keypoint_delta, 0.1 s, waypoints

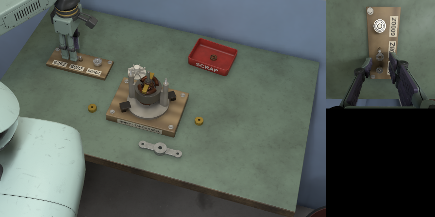R -238 1110 1123, 0 100 0, -29 0 -96, 38. Base. Camera 1166, 2 78 63, 100 -3 0

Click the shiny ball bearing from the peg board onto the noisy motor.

R501507500498500494502500507 B500500500
